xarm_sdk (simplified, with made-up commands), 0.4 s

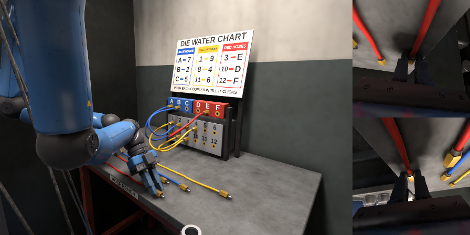R 314 -134 19, 11 -62 -78, 98 17 0, 18. L 246 262 18, -11 62 -78, -98 -18 0, 18. Base. Camera 23 -603 384, 61 76 -22, 79 -62 1
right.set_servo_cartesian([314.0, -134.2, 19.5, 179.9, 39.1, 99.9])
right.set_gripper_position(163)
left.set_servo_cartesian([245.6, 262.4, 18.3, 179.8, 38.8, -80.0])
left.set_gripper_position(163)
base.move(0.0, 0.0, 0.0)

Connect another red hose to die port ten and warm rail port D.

right.set_servo_cartesian([330.5, -133.3, 53.9, 177.3, 37.4, 101.9])
right.set_gripper_position(0)
left.set_servo_cartesian([258.4, 249.9, 57.3, 180.5, 37.6, -84.0])
left.set_gripper_position(0)
base.move(-0.2, 0.0, 0.0)
